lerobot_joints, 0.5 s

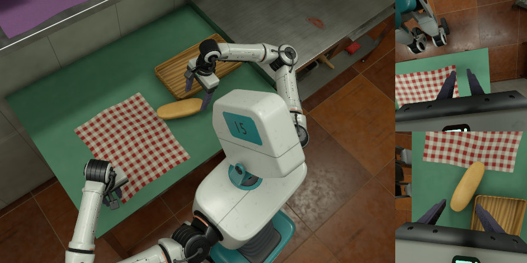R joints 99 47 -77 105 -75 100 -19, 434 -183 86, 2 14 -99, 98 -17 0, 94. L joints 126 70 -105 122 -69 100 -135, 348 302 79, 0 0 -100, 14 99 0, 35. Torso joints 243. Base. Camera -26 396 1235, 27 -37 -89, -71 -70 7
{"right_j1.pos": 99.4, "right_j2.pos": 47.4, "right_j3.pos": -77.1, "right_j4.pos": 105.1, "right_j5.pos": -75.3, "right_j6.pos": 99.9, "right_j7.pos": -19.1, "right_grip.pos": 73, "left_j1.pos": 126.3, "left_j2.pos": 69.5, "left_j3.pos": -104.6, "left_j4.pos": 121.9, "left_j5.pos": -68.9, "left_j6.pos": 99.9, "left_j7.pos": -135.4, "left_grip.pos": 27, "t1.pos": 243.1, "forward.pos": 0.0, "left.pos": 0.0, "turn_left.pos": 0.0}

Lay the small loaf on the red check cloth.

{"right_j1.pos": 101.7, "right_j2.pos": 37.1, "right_j3.pos": -78.8, "right_j4.pos": 100.1, "right_j5.pos": -75.0, "right_j6.pos": 98.3, "right_j7.pos": -13.8, "right_grip.pos": 73, "left_j1.pos": 126.6, "left_j2.pos": 69.4, "left_j3.pos": -104.4, "left_j4.pos": 121.7, "left_j5.pos": -68.6, "left_j6.pos": 100.2, "left_j7.pos": -135.4, "left_grip.pos": 27, "t1.pos": 240.4, "forward.pos": -0.2, "left.pos": 0.0, "turn_left.pos": 0.0}
